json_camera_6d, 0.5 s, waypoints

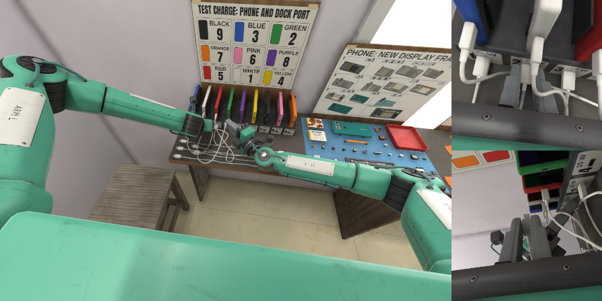R 13 -105 715, -59 -65 48, 0 59 81, 11. L -100 -118 826, 10 -13 99, 99 11 -9, 15. Base. Camera 630, 0 -59 -81
{"right": {"position": [0.013, -0.105, 0.715], "rotation": [0.806, -0.482, 0.345, 0.005, 0.587, 0.809], "gripper": 0.011}, "left": {"position": [-0.100, -0.118, 0.826], "rotation": [0.098, -0.985, -0.139, 0.990, 0.110, -0.086], "gripper": 0.015}, "base": [0.000, 0.000, 0.000]}

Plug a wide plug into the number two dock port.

{"right": {"position": [0.013, -0.105, 0.715], "rotation": [0.806, -0.481, 0.345, 0.005, 0.588, 0.809], "gripper": 0.000}, "left": {"position": [-0.101, -0.133, 0.836], "rotation": [0.095, -0.984, -0.152, 0.991, 0.108, -0.083], "gripper": 0.000}, "base": [0.000, 0.000, 0.000]}
